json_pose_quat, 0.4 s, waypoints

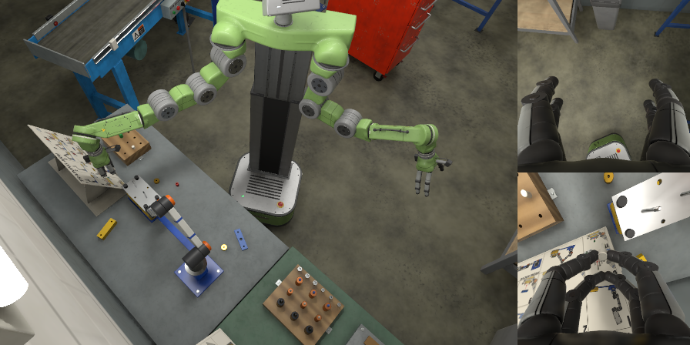R 531 -618 206, 0 0 -100, 77 64 0, 8, tips 19 -13 146, 18 11 146, -18 6 146, -18 -4 146. L 269 718 262, 17 47 -87, 91 -42 -5, 126, tips 18 74 147, 18 -74 147, -18 -74 147, -18 74 147. Base. Camera 1137 137 1505, -50 -9 -86, -23 97 4
{"right": {"position": [0.531, -0.618, 0.206], "rotation": [0.002, -0.425, -0.905, 0.002], "gripper": 0.008, "thumb": [0.019, -0.013, 0.146], "index": [0.018, 0.011, 0.146], "middle": [-0.018, 0.006, 0.146], "ring": [-0.018, -0.004, 0.146]}, "left": {"position": [0.269, 0.718, 0.262], "rotation": [0.160, -0.816, -0.516, -0.204], "gripper": 0.126, "thumb": [0.018, 0.074, 0.147], "index": [0.018, -0.074, 0.147], "middle": [-0.018, -0.074, 0.147], "ring": [-0.018, 0.074, 0.147]}, "base": [0.000, 0.000, 0.000]}

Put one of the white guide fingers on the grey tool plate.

{"right": {"position": [0.598, -0.516, 0.215], "rotation": [-0.001, -0.425, -0.905, 0.000], "gripper": 0.000, "thumb": [0.019, 0.001, 0.139], "index": [0.018, -0.010, 0.135], "middle": [-0.018, -0.015, 0.134], "ring": [-0.018, 0.018, 0.133]}, "left": {"position": [0.269, 0.719, 0.261], "rotation": [0.160, -0.816, -0.516, -0.203]}}
